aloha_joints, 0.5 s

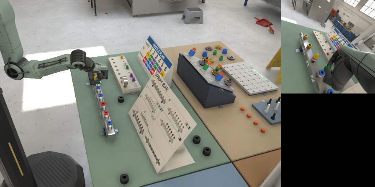R joints 57 -6 118 36 -91 -57, 390 -235 142, 6 1 -100, 99 13 6, 1, tips 22 41 128, 25 68 130, 8 54 76, -13 52 67. Torso joints 823. Base. Camera -339 -1176 977, 60 52 -61, 67 -74 3
[0.994, -0.109, 2.067, 0.626, -1.594, -0.988, 0.01, 0.022, 0.041, 0.128, 0.025, 0.068, 0.130, 0.008, 0.054, 0.076, -0.013, 0.052, 0.067, 0.823, 0.000, 0.000, 0.000]

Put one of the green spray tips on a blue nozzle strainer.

[0.998, -0.110, 2.026, 0.635, -1.575, -1.002, 0.00, 0.023, 0.048, 0.125, 0.026, 0.062, 0.127, 0.008, 0.053, 0.077, -0.013, 0.052, 0.067, 0.823, 0.000, 0.000, 0.000]
